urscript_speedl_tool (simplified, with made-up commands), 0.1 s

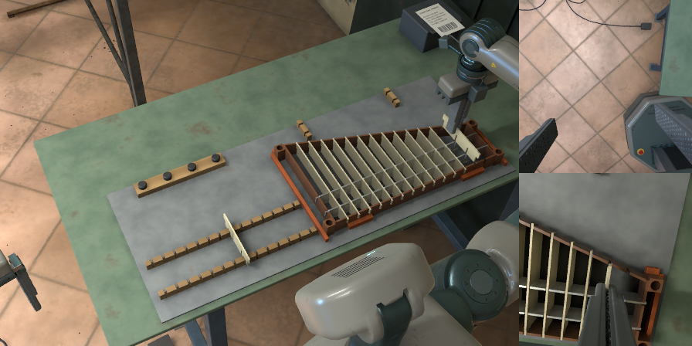R 448 1181 1060, 0 100 0, 90 0 44, 2. L -427 1018 484, 0 100 0, 79 0 62, 128. Base. Camera 1257, 0 79 62, 100 0 0

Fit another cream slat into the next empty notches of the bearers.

right: speedl(in_tool([0.001, 0.001, 0.031, 0.00, 0.00, 0.00]), a=5)
right: rq_move(255)
left: speedl(in_tool([0.000, 0.000, 0.000, 0.00, 0.00, 0.00]), a=5)
left: rq_move(0)
set_base([0.000, 0.000, 0.00])
